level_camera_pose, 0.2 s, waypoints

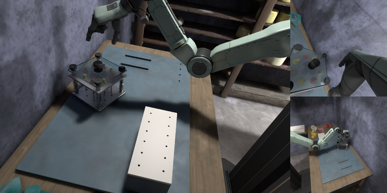R -137 369 760, -24 95 18, -94 -18 -29, 58, tips 20 3 149, 20 109 152, 8 52 89, -13 48 79. Base. Camera 1493, 8 66 75, 99 -12 0
R466592440476595518406482471058t500500500i500500500m500500500r500500500 B500500500

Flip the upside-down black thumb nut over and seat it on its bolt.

R468593438467590528410478463049t500510500i500499498r500501500
